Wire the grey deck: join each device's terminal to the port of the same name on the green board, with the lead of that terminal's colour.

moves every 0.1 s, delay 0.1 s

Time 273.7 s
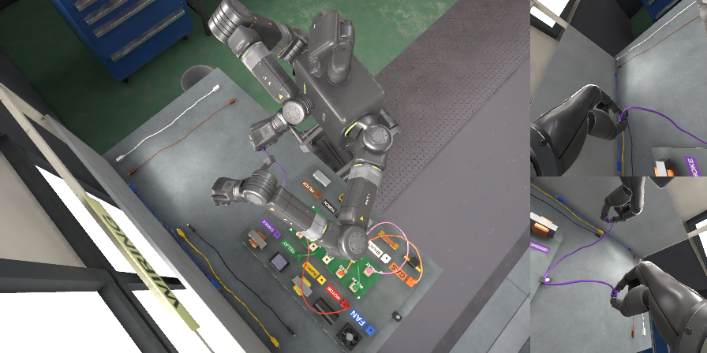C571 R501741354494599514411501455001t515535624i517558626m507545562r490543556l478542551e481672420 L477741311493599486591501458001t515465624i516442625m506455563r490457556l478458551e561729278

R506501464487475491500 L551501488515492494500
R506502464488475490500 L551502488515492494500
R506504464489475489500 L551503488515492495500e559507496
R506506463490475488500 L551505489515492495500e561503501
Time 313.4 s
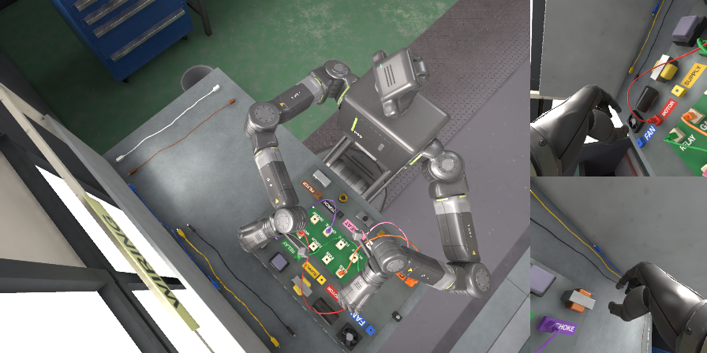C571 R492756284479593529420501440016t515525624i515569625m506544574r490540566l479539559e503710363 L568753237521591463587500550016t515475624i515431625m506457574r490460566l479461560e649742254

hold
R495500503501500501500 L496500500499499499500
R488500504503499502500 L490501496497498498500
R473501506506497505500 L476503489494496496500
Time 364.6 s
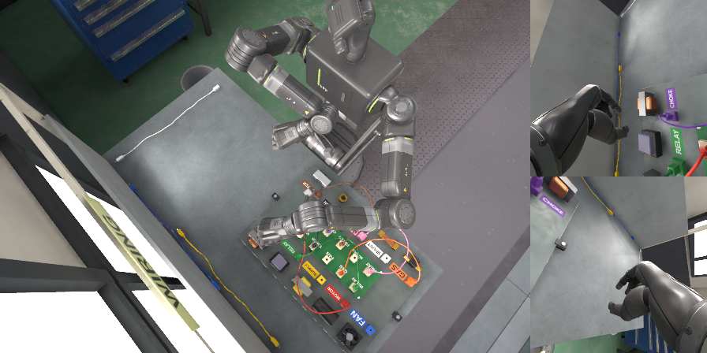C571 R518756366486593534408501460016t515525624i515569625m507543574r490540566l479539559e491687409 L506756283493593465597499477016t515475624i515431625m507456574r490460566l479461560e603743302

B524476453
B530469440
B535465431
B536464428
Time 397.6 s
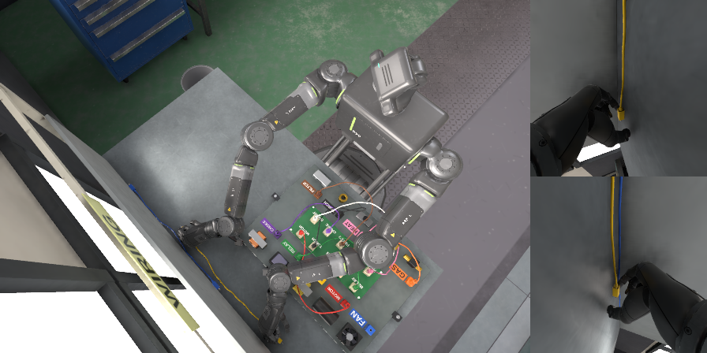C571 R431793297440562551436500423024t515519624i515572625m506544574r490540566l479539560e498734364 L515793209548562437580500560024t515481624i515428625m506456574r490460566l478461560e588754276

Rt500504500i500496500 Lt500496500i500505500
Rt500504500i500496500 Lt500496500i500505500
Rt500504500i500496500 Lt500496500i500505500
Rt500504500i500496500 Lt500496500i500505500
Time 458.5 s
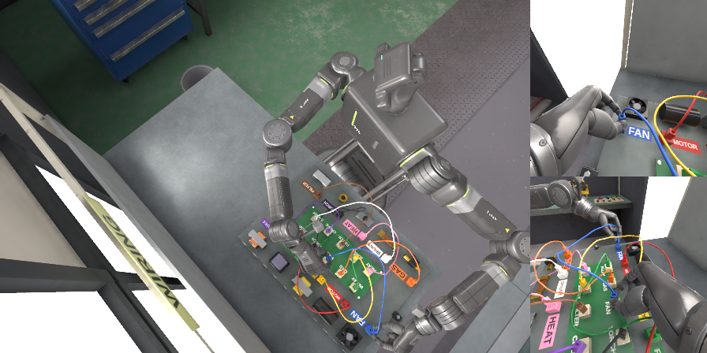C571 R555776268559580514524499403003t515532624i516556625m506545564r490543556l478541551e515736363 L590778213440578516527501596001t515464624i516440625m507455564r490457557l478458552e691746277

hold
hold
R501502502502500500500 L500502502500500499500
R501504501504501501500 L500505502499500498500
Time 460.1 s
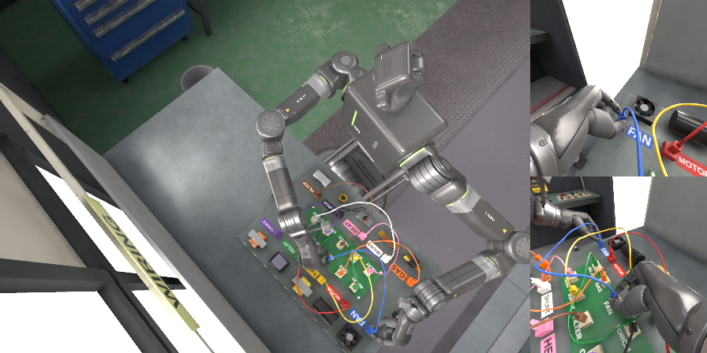C571 R555780268561579502497505400002t515533624i516555626m507545563r490543556l478541551e509732369 L590782214439579500501501600000t516463624i517441625m507455563r490457556l478458551e691749277

R501502499500482500500 L499502498500518500500
R503501499500483500500 L501502498500517500500
R503501501500486500500 L502501499500514500500
R502501502500490500500 L501501500500510500500
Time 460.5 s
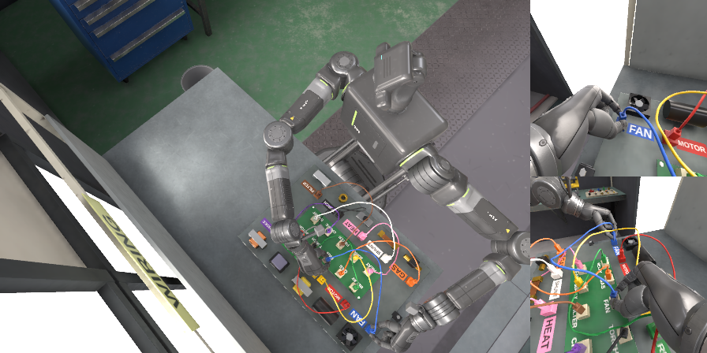C571 R555780268559579516520505402002t515533624i516555626m507545563r490543556l478541551e516739363 L590782213441580514525501597000t516463624i517441625m507455563r490457556l478458551e691745276

R501501503500494500500
hold
R501501503
hold
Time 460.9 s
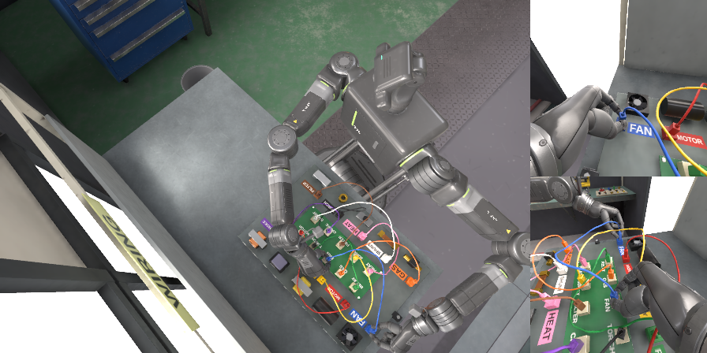C571 R555780268558579520527505404002t515533624i516555626m507545563r490543556l478541551e519739360 L590782213442580518531501595000t516463624i517441625m507455563r490457556l478458551e691744275

hold
hold
L501503502500492500500e498502498
L502505503500484500500
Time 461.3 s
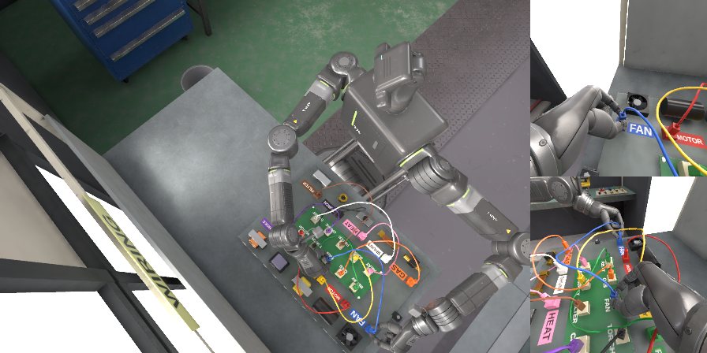C571 R555780268558579520527505404002t515533624i516555626m507545563r490543556l478541551e520739360 L590782213442580517530501595000t516463624i517441625m507455563r490457556l478458551e691744275

L501505504500480499500
L501505504500482499500
L500504502500495500500
L501504500501510500500e496496494
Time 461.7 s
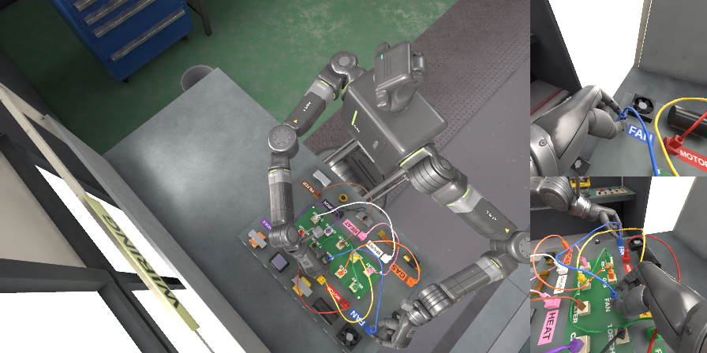C571 R555780268558579520527505404002t515533624i516555626m507545563r490543556l478541551e520739360 L590783214440580502506502600000t516463624i517441625m507455563r490457556l478458551e691746277

L501504498501519499500
L501503498500520499500
L500503500500513500500
hold
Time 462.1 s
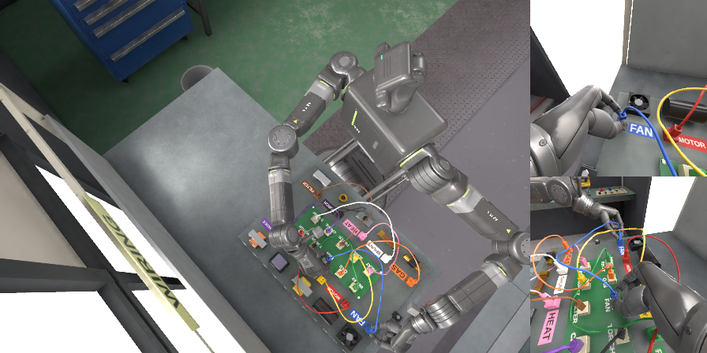C571 R555780268558579520527505404002t515533624i516555626m507545563r490543556l478541551e520739360 L590783213442580517529501596000t516464624i517441625m507455563r490457556l478458551e691744276

L501503501
hold
hold
hold
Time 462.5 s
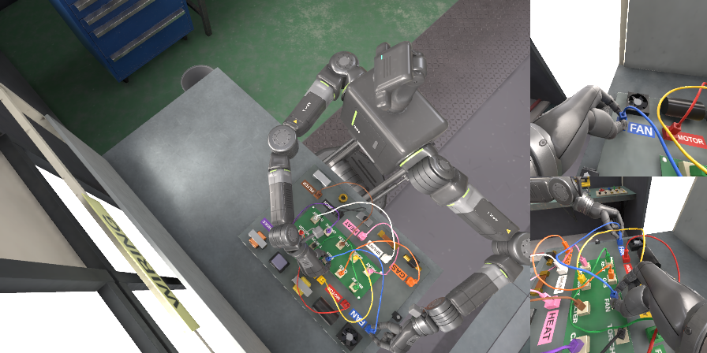C571 R555780268558579520527505404002t515533624i516555626m507545563r490543556l478541551e520739360 L590783213442579518531501595000t516464624i517441625m507455563r490457556l478458551e691744275

Rt502513496i502486495 L500501501t500488496i501511496
R501500502t501505499i501495499 L500499501t500496499i500504499
Rt500499500i500501500 Lt500501500i500499500
Rt500499500i500501500 Lt500501500i500499500
Rt500498500i500502500 Lt500502500i500498500
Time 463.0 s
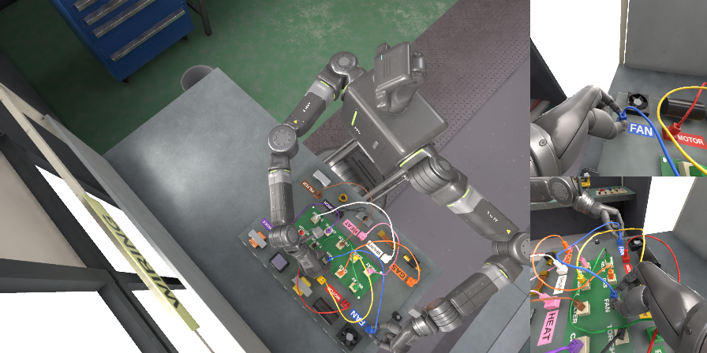C571 R555780268558579520527505404004t515532624i516557626m507545563r490543556l478541551e520739359 L590783213442580518531501595003t516465624i517440625m507455563r490457556l478458551e691744275

R501499503499500501500t500498500i500502500 L500499502499500499500t500502500i500498500
R501497503497500504500t500495500i499506499m500500502r500499501l500499501 L500497502498500495500t500502500i500497500
R502495504496500509500t500497500i499507499m500500504r500500503l501498503 L499494502497500491500t500503500i500498500m500500502r500501502l500501501
R504492505494499515500t500499500m500499504r500499505l501498505e494480502 L497491503496501485500t499503500i499499500m500501506r500503503
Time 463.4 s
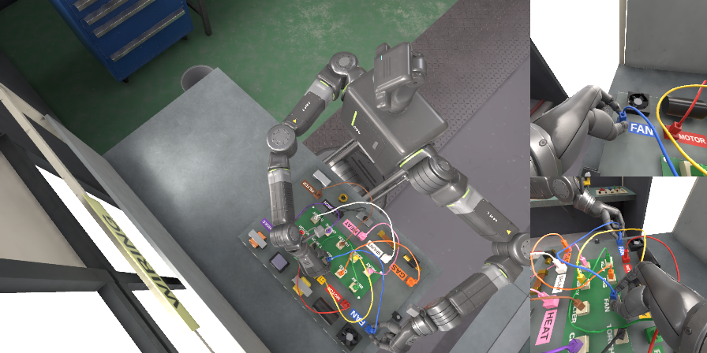C571 R555780268554582519527504404010t515528624i516560626m507545564r490543556l478541551e519739360 L590783213446582517531501595006t516468625i517437625m507455563r490457556l478458551e691743275

R505491505492499519500t500502500i499503500m500499507r500497505e493472504 L496490503495501480500r500502506l501502505
R504490504491499521500m500500504r500498505e495472504 L496489503494500478500i499499500m499500506r500501504l501501503
R505492504491500521500m500501504r500500503l500500502e497480503 L495489502493499478500m499500502r500500503l501501506
R504493504493500516500i500499500m500500502r500501503e498490502 L496491502495500483500m500500502r500500502
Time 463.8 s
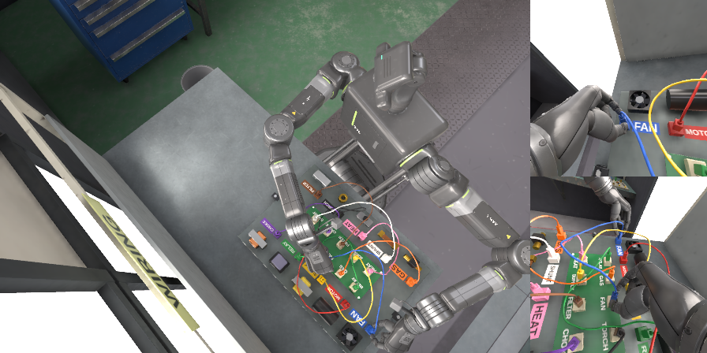C571 R556777269530595510528501404011t515529624i515565625m507544570r490541563l479539556e515728363 L589779214470595510531500595009t516470624i516436625m506456569r490460561l478460555e686738269

R503495504495500511500m500500502r500500502l500500502e500496499 L498494502497500488500i499500500m500500502r500500502l500501504
Rm499500502 L500497502498500494500r500500502l500500502
Rr500499501l500500502 Lm500500502r500500502
Rm500500502r500499501 Lm500500502r500500502
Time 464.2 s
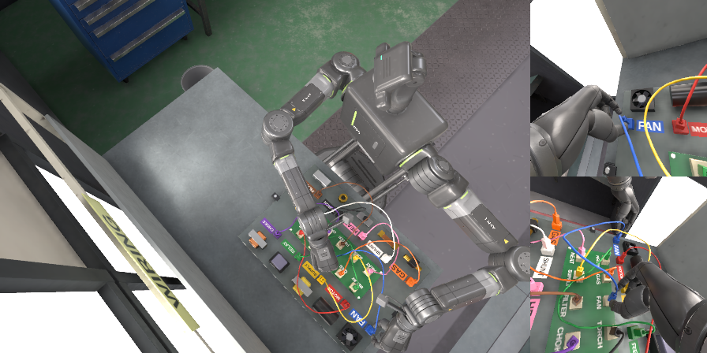C571 R556775269517598504527500404010t515529624i515564625m506544573r490541565l478539558e514723364 L589777214484599505531500595009t515470624i515435625m506456571r490460564l478461559e680735264

Lm500500502
R501500502 Lm500500502
hold
L500500502
L500501502
hold
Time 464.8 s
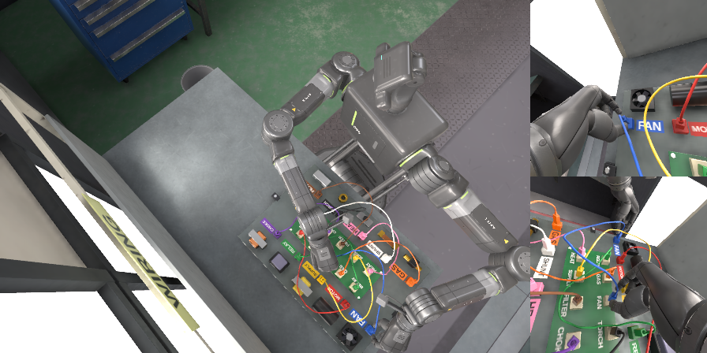C571 R556775269517598505527500404010t515529624i515564625m507544574r490540566l478539559e514724364 L589777214484599505531500595009t515470624i515436625m507457574r490460566l479461560e680735264

hold
hold
R501500501500500501500t500505500i501495500 Lt500495500i501504500
hold
Rt500505500i501495500 L501499501t499495500i500504500
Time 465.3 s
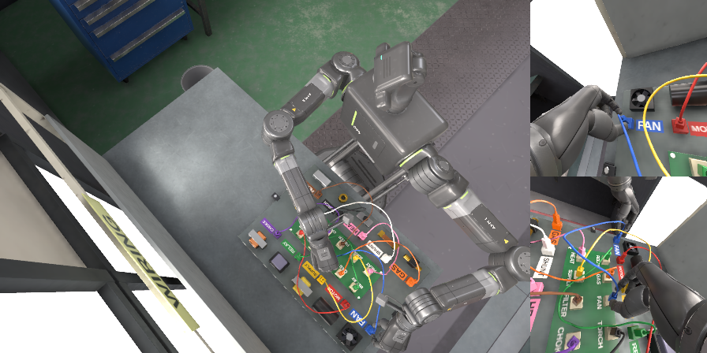C571 R556776269516599505527500404007t515531625i516562626m507544574r490540566l478539559e514723364 L589778214484599505531500595006t515468625i516437625m507457574r490460566l479461560e680735264

R501500501t500505500i500495500 L501499501500500501500t499495500i500504500
Rt500505500i500495500 Lt500495500i500504500
Rt500501500i500498500 Lt500495500i500505500
Rt501505498i501495498m500500499 Lt500497499i500503499
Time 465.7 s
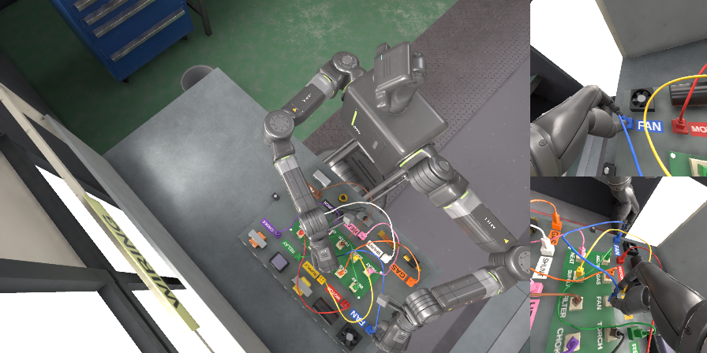C571 R557775269516599505527500404000t515535625i516558626m507544574r490540566l478539559e515723364 L589778214483598505531500595000t515464625i516441626m507457574r490460566l479461560e681735264

Rt501507497i501493497m500500497r500501498l501500498 Lt501493497i501507497m500500498r500500499l500500499
Rt500509497i501492497r500500497 Lm500500497r500500497l500500497
R501500502m500500497l501500497 Lt501491497i501507498
Rt500507498i501493498m500500497r500500497 Lm500500497r500500497
Rt500508498i501492498m500500497r500500497l500500498 Lt500491498i501508498m500500497r500499497l501499498
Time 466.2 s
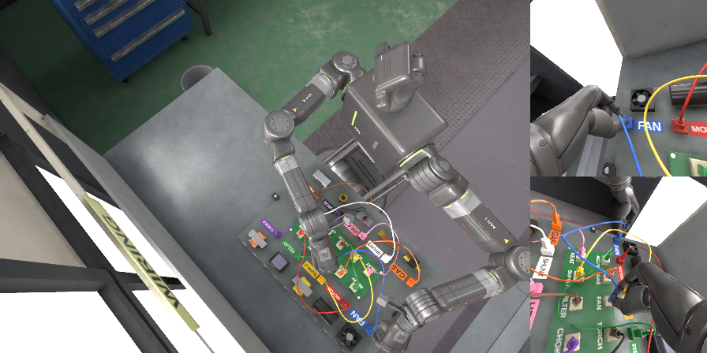C571 R557775269516599505527500404000t515538624i516556625m507544571r490540563l479539557e515723364 L589778214483598505531500595000t515461624i516444625m507456572r490460563l478461557e680735264

Rt501509497i502491497m500500497l500500498 Lt501490497i502509497m500500497l501499498
R499501502t501510497i502490496m500500497r500500497l500501498 L501501501t501489497i502510497m500500497r500499497l501499498
R498503502t501512496i502489496m500500497l501501498 L502502501t501488496i502511496m500500497l500500498
R497505502 L503505501
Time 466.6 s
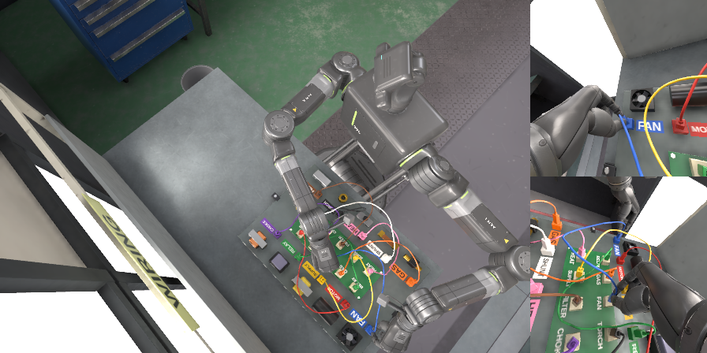C571 R557775269516599505527500404000t516538624i517555625m507544568r490540560l479539555e515723364 L589777214483598505531500595000t515461624i517444625m507456568r490459560l479460555e680735264

R498507502i502489496m500500497r500501498l500501498e500514499 L503507501t501487496i502512496m500500497r499499498l500500498
R498510502e500517499 L502510501
R498513502e501518498 L502513501501500499500
R498514502m500501499r499501499l500501499 L502515501i501513495m500499498r500499498l500499499
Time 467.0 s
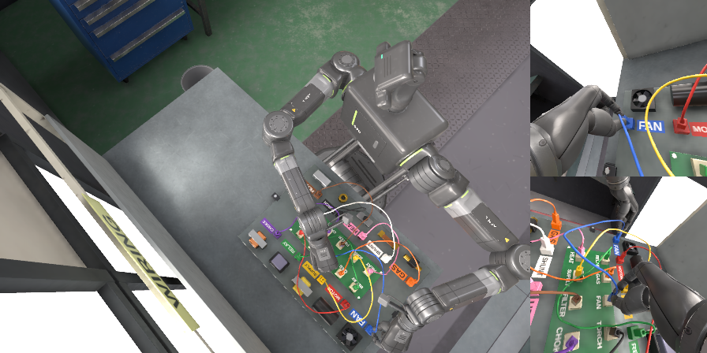C571 R556776269517599504527499404000t516538624i517555625m507544564r491541558l479541552e514726364 L589778213482598504531501595000t516460624i517444625m507456565r490458558l479460553e681735264

R499512502 L503516501
R500513502
Rr500501499l500500499
hold
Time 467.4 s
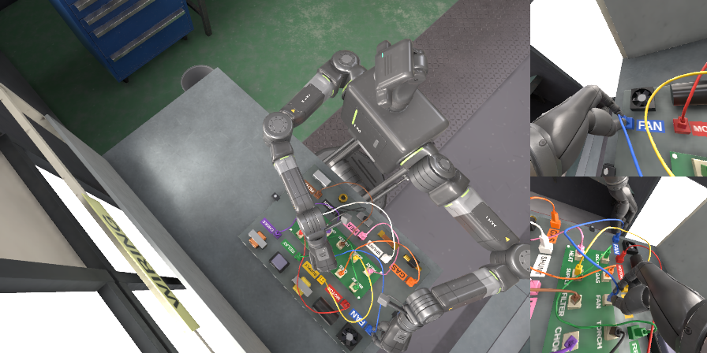C571 R556777269517598503527498404000t516538624i518554625m507545563r490542557l478542552e514728364 L589779213482598504531501595000t515460624i516444625m507455563r490458556l478459552e681735264

hold
hold
R500509502t500508497i500493497l500500501 L502509501t501490496i501509497m500500501
R500505502t500494500i499507500m500499504r500498502l500500503 L501505501t501506499i500494500m500502503r500501502l500500501
R501503501t499478501i497523501m500498507r500498507l501498506 L501502501t500523501i499478501m500502508r500502507l501502506
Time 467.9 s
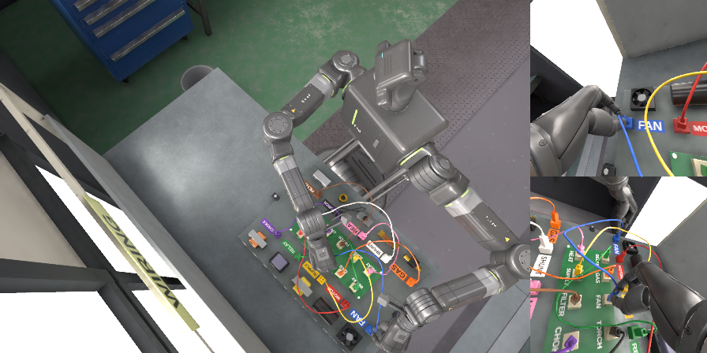C571 R556777269517598504527499404000t515538624i517554624m507545563r490542556l478542551e514728364 L589779213483598505531501595000t515461624i516444625m507455563r490458556l478459552e681735264

R501500501t500473501i498529501m500499506r500498509l501498507 L501500501t500528500i499473500m499501509r500502509l500502504
R501498502t500476500i498526500 L500497502t500526500i499477500l500501503
Rt500488500i499511500m499500505r500501503l501499503 L500495503t500512499i500490499m500499504r500500504l500500502
R500494503t500496500i500503500r500500501l500500501 L501492503t500503500i500497500
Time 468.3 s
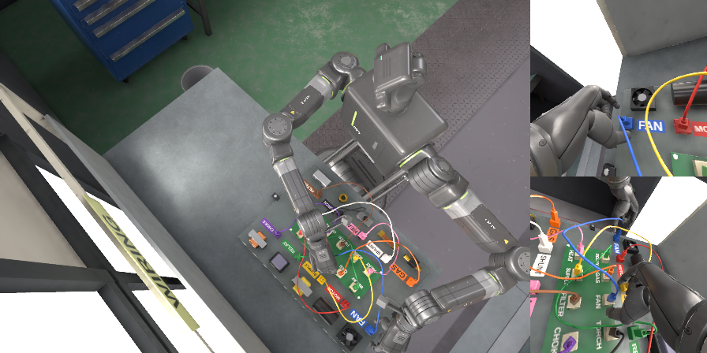C571 R556777268516599505527500404037t515512624i515583625m507544570r490540565l479540558e514728364 L589779213484598506531500595036t515489624i515418625m506457573r490460565l478460556e681735264

R499489501i500499500r500500501l500500501 L502487501
R491477499t500501500m500500501 L509472498l500500502
R481467500500501500500 L517457496e499504500
R468460509500506500500 L520449496
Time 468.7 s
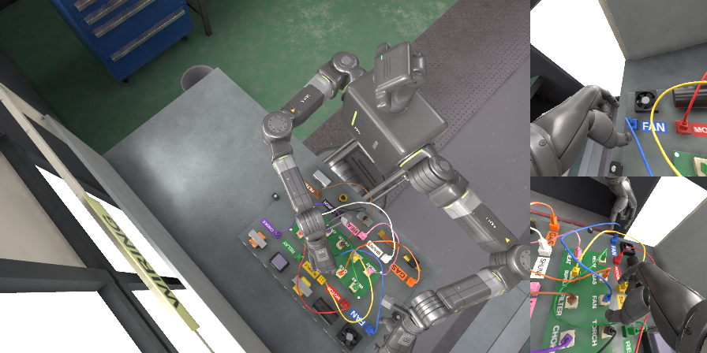C571 R553771268516599505527500404038t515510625i515583625m506544574r490540566l479539560e514726364 L592771212484598505531500595038t515489625i515417625m507456574r490460566l478460559e681735264

R459460520501512499500e480478525 L519449496l501500501
R454465534501519498500e471476538 L511457498
R455474543501522497500e469479547 L503467501501500499500
R455482549501524497500e470483553 L498477502
